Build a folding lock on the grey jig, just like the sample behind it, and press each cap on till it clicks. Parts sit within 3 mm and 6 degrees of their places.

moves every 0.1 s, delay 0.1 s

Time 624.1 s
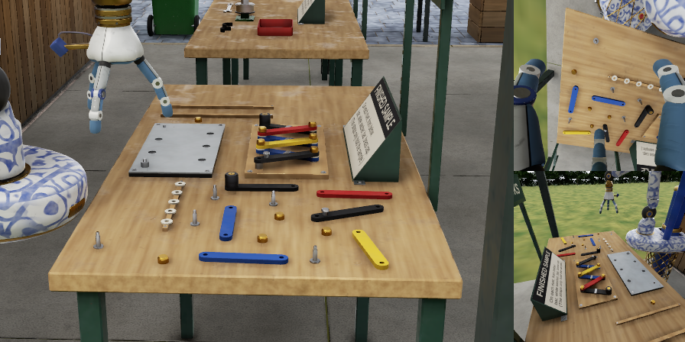C519 R441592598501600500530500595142t500418647i571541647m429541647e373509639

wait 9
R501499501
R504494505t500506500i495497500m505497500
R508489510t500512500i490494500m510494500
R514489518i490494500m510494500
R520493526t500509499i491495499m509495499
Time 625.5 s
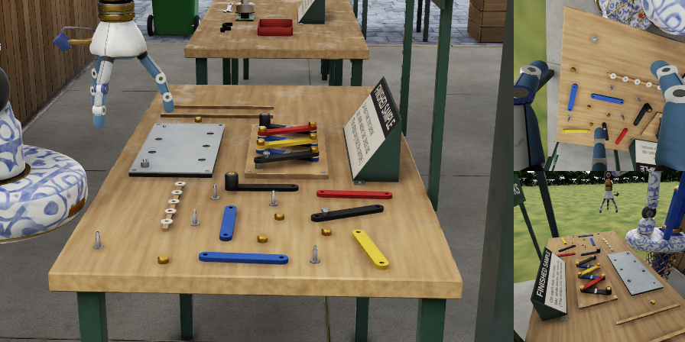C519 R443589602501600499531500595131t500427647i564537647m436537647e373509639

R526498533t500506500i491495500m509495500
R529502537t500506500i490495500m510495500
R530508539t500506500i490494500m510494500
R530513540t500507500i490494500m510494500
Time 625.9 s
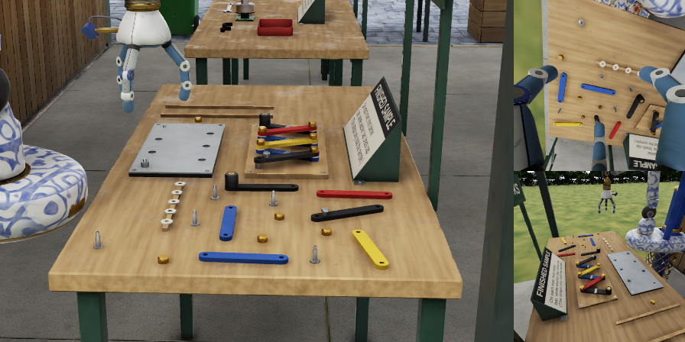C519 R454588617501600499531501595109t500435647i553531647m447531647e378509639

R530518539t500507500i490494500m510494500
R529522537500500500500t500508500i490494500m510494500
R526528534t500508500i490494496m510494496
R524532531t500509500i490494492m510494492
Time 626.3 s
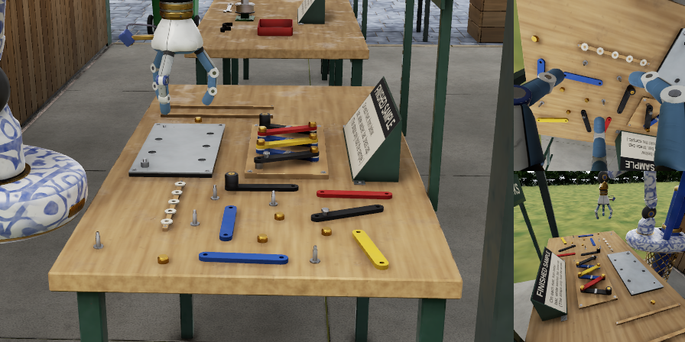C519 R466597634500600499531501595085t500444647i541524647m459524647e390512638

R522537528t500509500i490494489m510494489
R519541525t500509499i490494489m510494489
R515544520t500511494i490494493m510494493
R511545515t500512489i491495496m509495496
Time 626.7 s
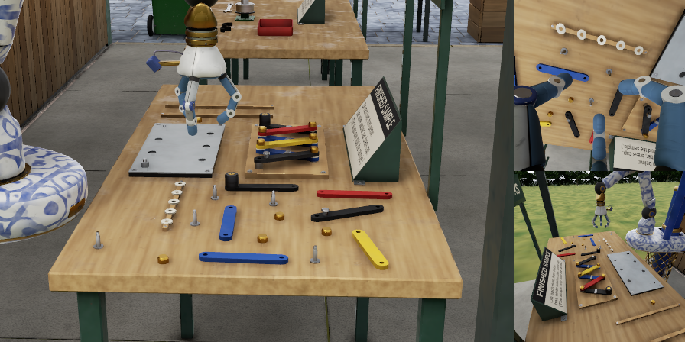C519 R473611645500600499531501595061t500453647i530517636m470517636e400515638

R508543510t500512488i492495499m508495499
R505539506t500511491i495497499m505497499
R502533503t500509496i495497500m505497500
R501527501t500507498
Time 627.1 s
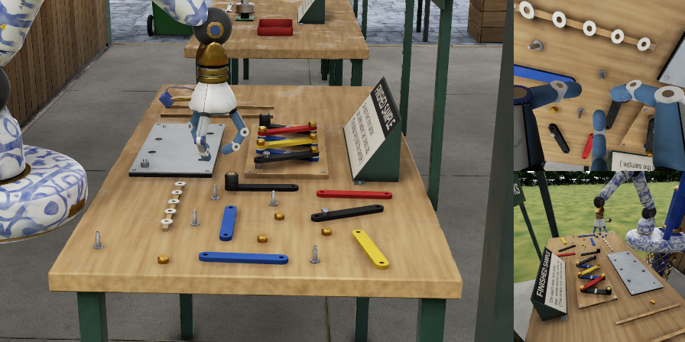C519 R477630650500600500531501595036t500468634i520511633m480511633e412521638

R501520501t500505499i498499500m502499500
R500514500t500505500
R499507500t500502500
Rt500504498i495497497m505497497
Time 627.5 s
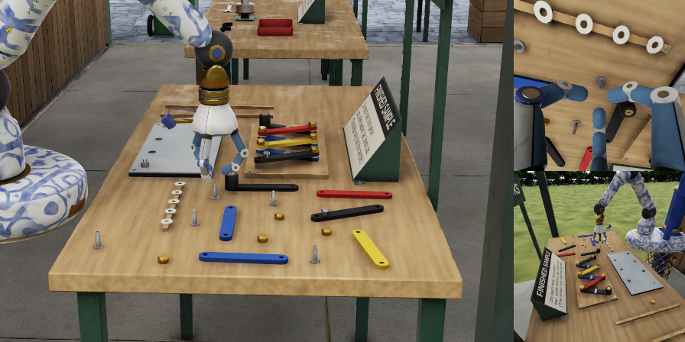C519 R478639651500600500531500595027t500476632i517510633m483510633e417524638

R500500499t500502500i499500500m501500500
R500500499t500503499i496498498m504498498
Rt500501501i502501501m498501501
Ri502501501m498501501
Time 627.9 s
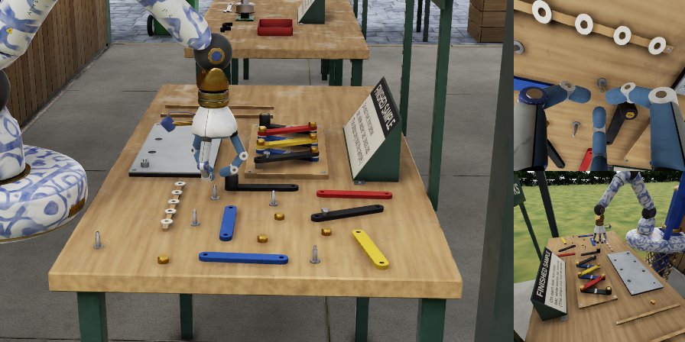C519 R478640651500600500531500595020t500480632i515508631m485508631e417525638

R500503501
R499509502501500501500
R499513502
R499515502
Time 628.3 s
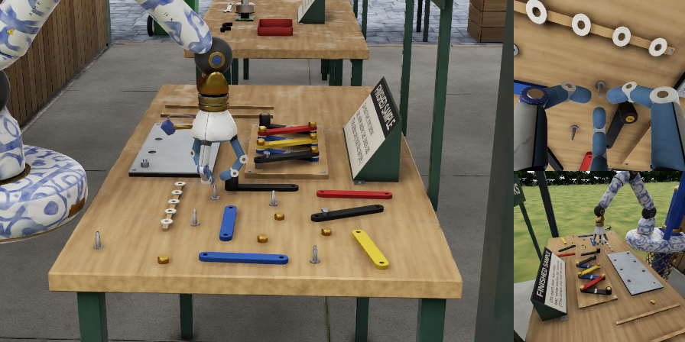C519 R477642652499600500531500595023t500480632i517510632m483510632e418525638

R499514501
R500510500
R500506500
hold
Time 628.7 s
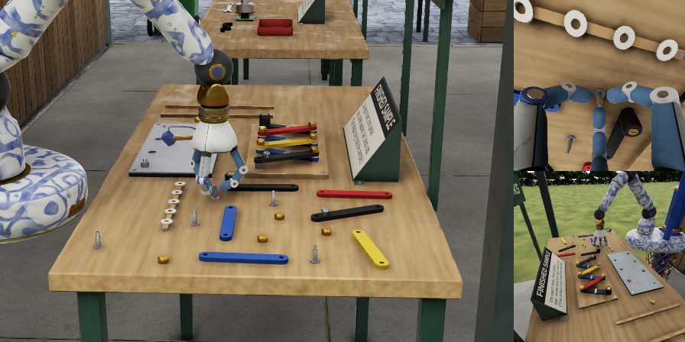C519 R477648652499600501531500595023t500480632i517510632m483510632e422528638

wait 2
R501500500t500505500i496498500m504498500
R502501500
Rt500505500i496498500m504498500
Rt500504500i496497500m504497500
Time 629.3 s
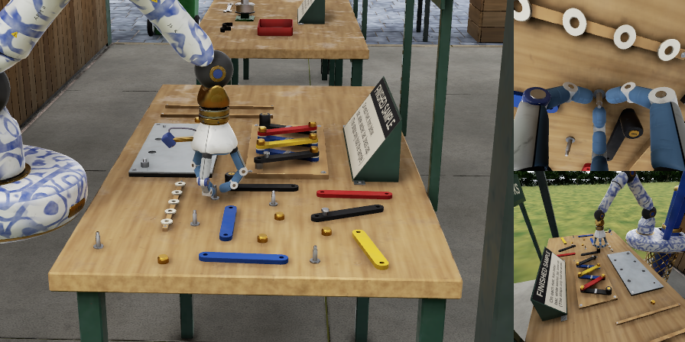C519 R478648652499600501531500595016t500484632i514508633m486508633e422529638

Rt500504500i496497500m504497500
Rt500504500i496497500m504497500
Rt500504500i495498500m505498500
Rt500504500i495498500m505498500
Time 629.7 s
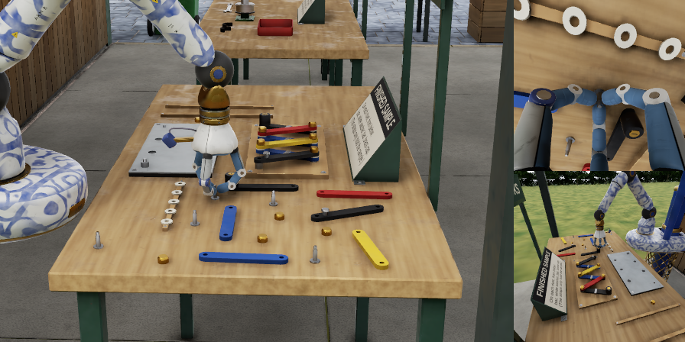C519 R478648652499600501531500595007t500489632i510505633m490505633e422529638

Rt500500499i498499498m502499498
Rt500503497i494497495m506497495
R500499500t500506495i491495491m509495491
R500492500t500507495i490494492m510494492
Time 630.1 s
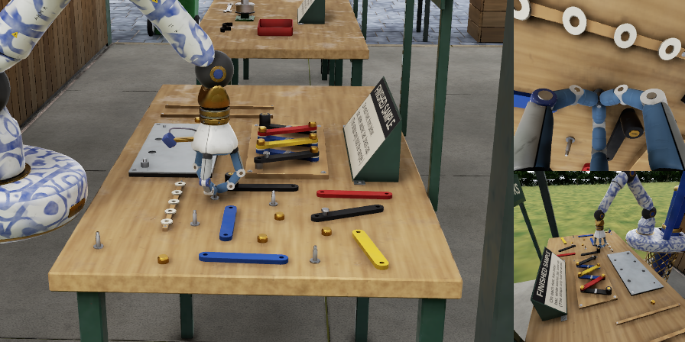C519 R478648652499600501531500595004t500490632i508504632m491504632e422528638

R500484503
R498480512
R496479523m510495493
R495481535
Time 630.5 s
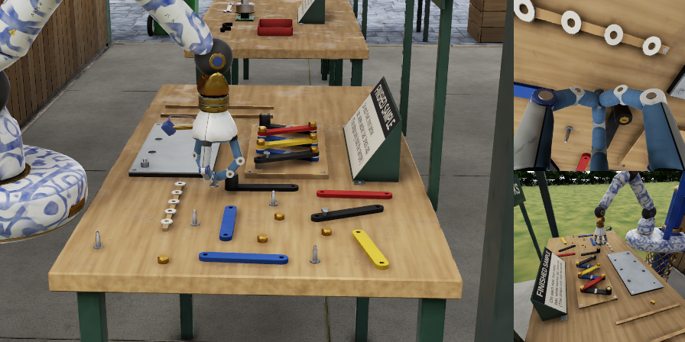C519 R477640657500600501531500595003t500490631i508504632m492504632e418525640

R494485543
R493489548499500500500
R492492550
R492495550
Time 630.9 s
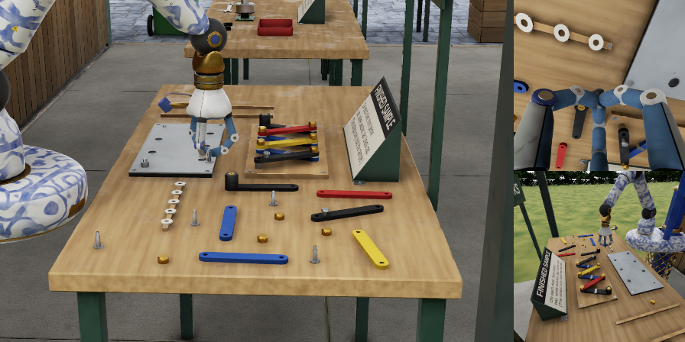C519 R473635677500600499531501595003t500490631i508504632m492504632e415523649

R493498548
R494500543
R494502537
R495505530
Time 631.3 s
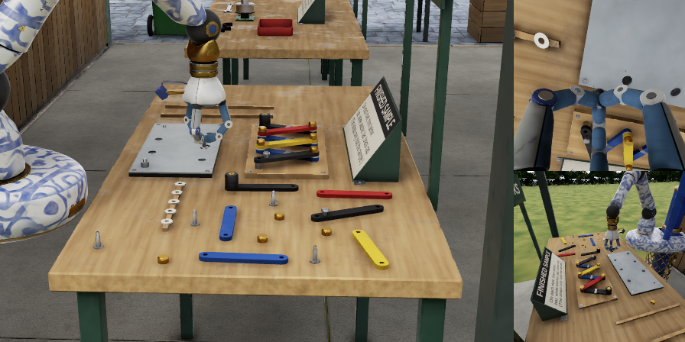C519 R469635696500600499531501595003t500490631i508504632m492504632e416526657

R496507524
R498508515
R499507508
R499504503
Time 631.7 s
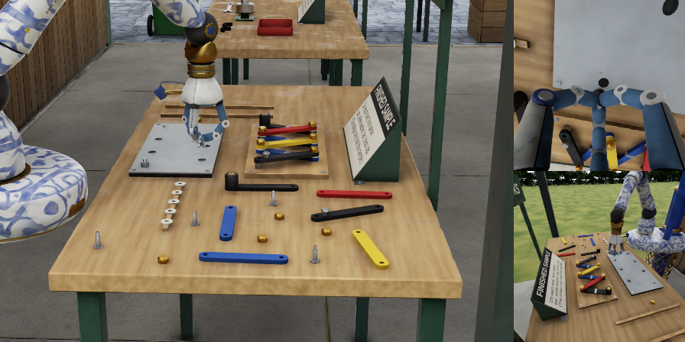C519 R468638703500600500531500595003t500490631i508504632m492504632e418528661

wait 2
R500500500
hold
R500502501
R500506502500500499500
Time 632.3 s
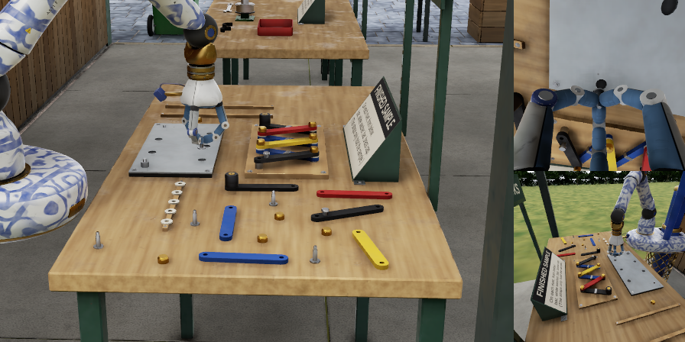C519 R468639704500600500531500595003t500490631i508504632m492504632e418528661

R500509502
R500509502
R500509501
R500509500
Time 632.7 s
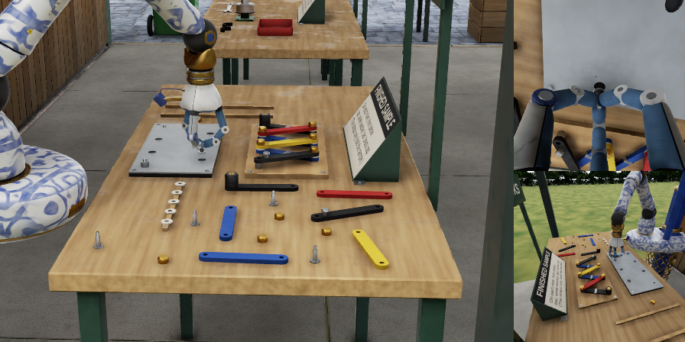C519 R468642704500600500531500595003t500490631i508504632m492504632e420530663

R500507500
R500505500
R500504500
R500505500
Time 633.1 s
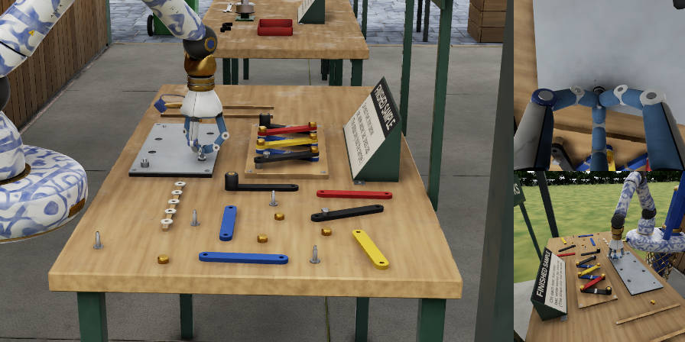C519 R468646705500600500531500595003t500490631i508504632m492504632e421531663

R500505500
hold
hold
Rt500503498i495498497m505497497
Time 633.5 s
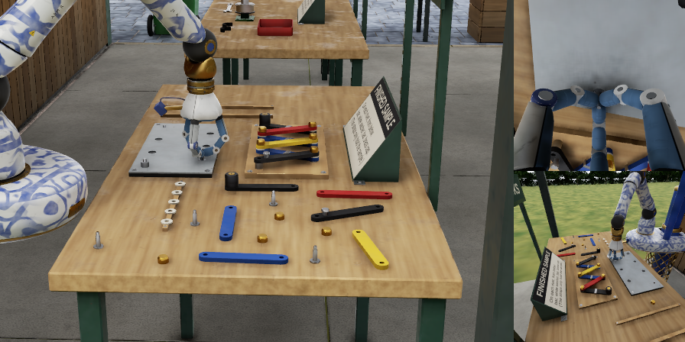C519 R468647705500600500531500595003t500490631i509504632m492504632e421532664

Rt500500501i499500500m501500500
Rt500499500i501500500m499500500
Rt500498500i502501500m498501500
Rt500498500i502501500m498501500
Rt500497500i502502500m498502500
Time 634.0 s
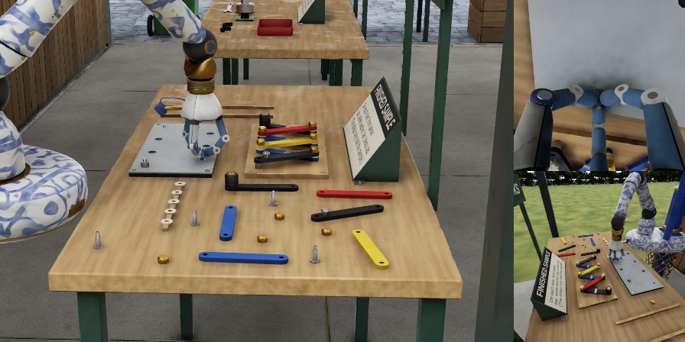C519 R468647705500600500531500595007t500488631i510505632m490505632e422532664

Rt500493500i506504500m494504500
Rt500494500
Rt500496501m495503501
Ri502502501
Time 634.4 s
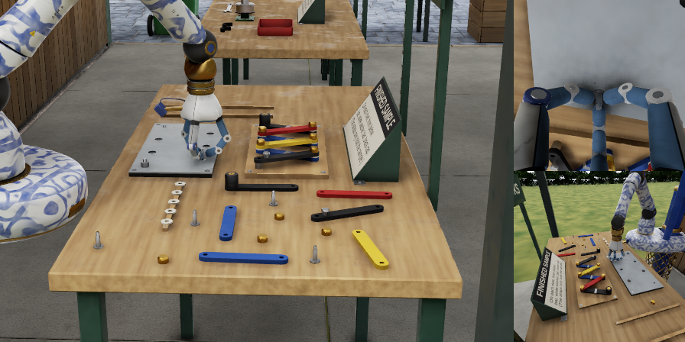C519 R468647705500600500531500595019t500482632i515508632m485508632e422532664

Rt500499501
hold
hold
R500491500t500499500i501501500m499501500
R500481499
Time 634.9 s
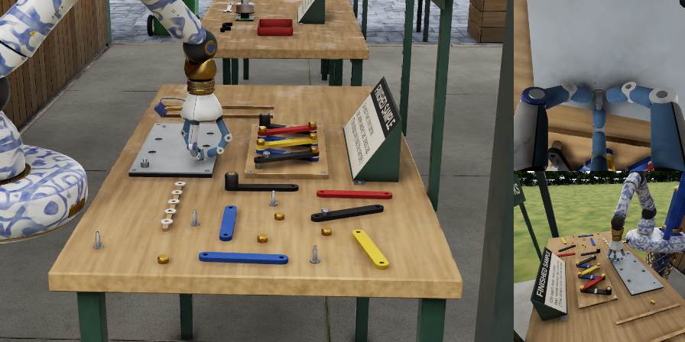C519 R468647705500600500531500595022t500481633i516509633m484509633e422532664

R503475493
R509473485
R516476473
R521481463
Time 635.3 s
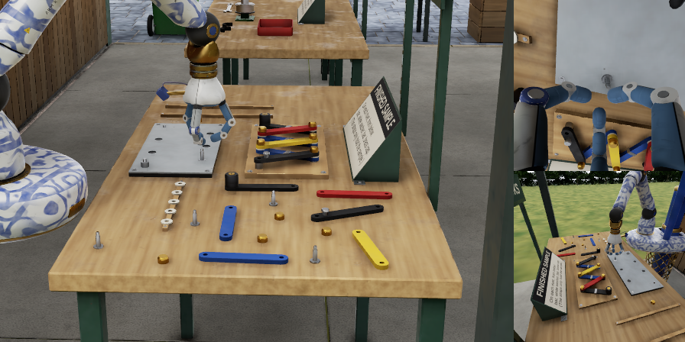C519 R472635698501600500531500595024t500480633i517510633m483510633e418527658

R525487457
R526492455500500500500
R526495455
R526497455
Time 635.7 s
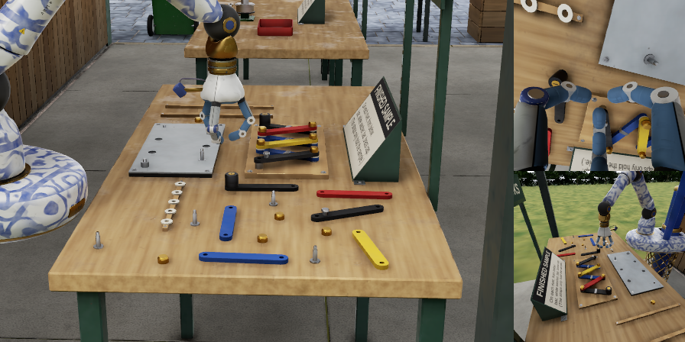C519 R482631682500600500531500595024t500480633i517510633m483510633e419527651

R526499455
R526502455
R526504456
R524506458
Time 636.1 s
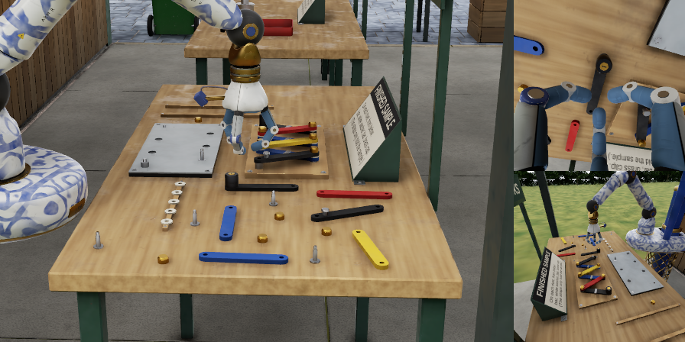C519 R496631661500600500531500595024t500480633i517510633m483510633e426532641

R521508462
R518511467
R515513474
R512513481
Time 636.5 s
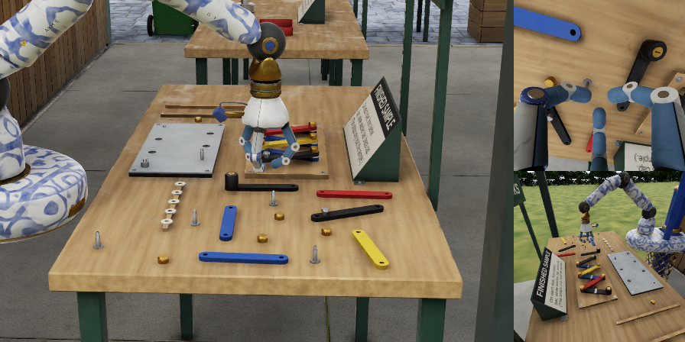C519 R504635647500600500531500595024t500480633i517510633m483510633e431537636

R507512489
R503511495
R501506498
hold
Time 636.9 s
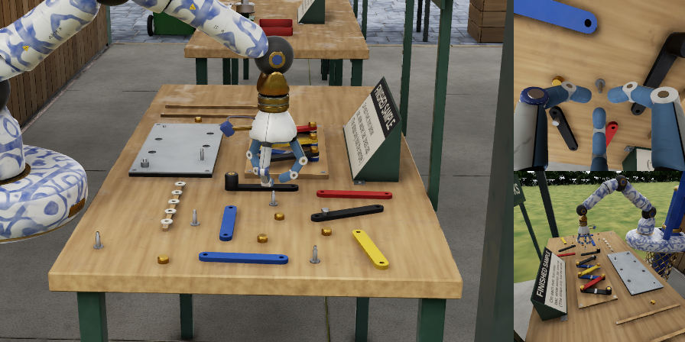C519 R507640643500600500531500595024t500480633i517510633m483510633e434541634

hold
hold
R501504501500507500500
R501509502500514500500
R501514502500514500500
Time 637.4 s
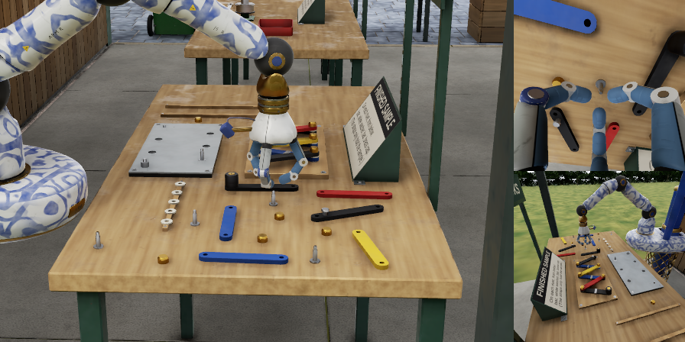C519 R507641643500600500537500593024t500480633i517510633m483510633e435542635

R501516502500511500500
R501514501500506500500
R500511500
hold
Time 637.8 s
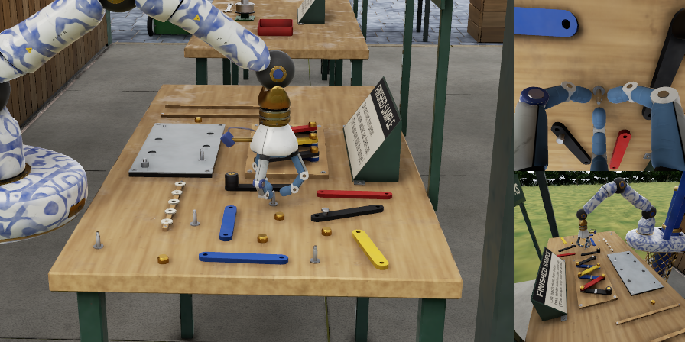C519 R507647644500600500549500587024t500480633i517510633m483510633e437545636

R500502500
R500500500
hold
hold
hold
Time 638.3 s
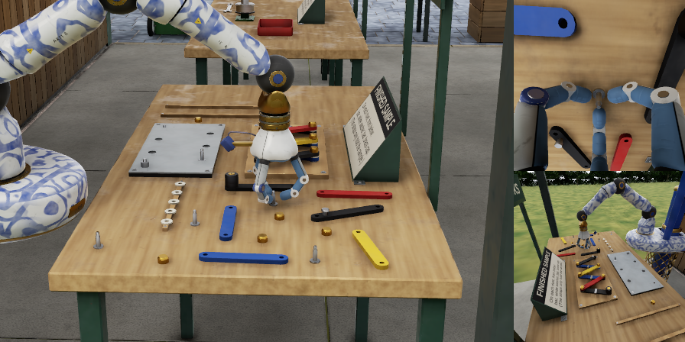C519 R507649644500600500549500587024t500480633i517510633m483510633e437545636

Rt500505500i496497500m505498500
hold
Rt500505500i496497500m504497500
Rt500504500i495497500m504497500
Rt500504500i495498500m504497500
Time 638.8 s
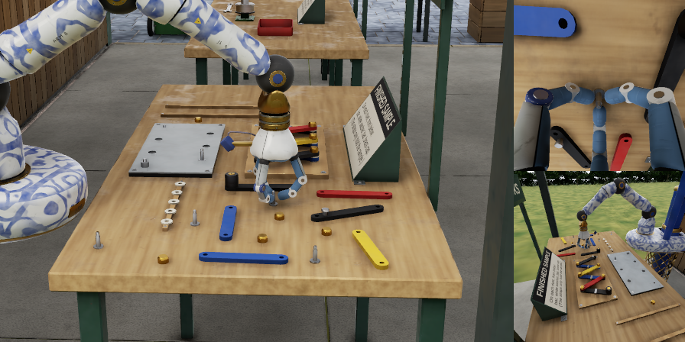C519 R507649644500600500549500587014t500485633i513507633m487508633e437545636

Rt500504500i495498500m505498500
Rt500504500i495497500m505497500
Rt500505500i496497500m505497500
Rt500501499i498498498m503498498
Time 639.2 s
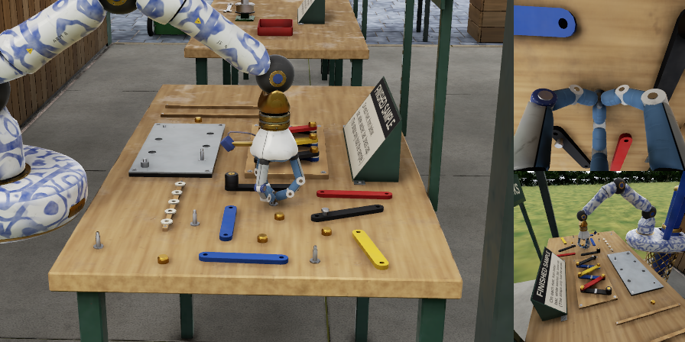C519 R507648644501600500549500587005t500490633i509505634m491505634e437545636

Rt500504496i494496494m506496494
Rt500507493i490494490m510494490
Ri489494491
Rt500507495i490495492
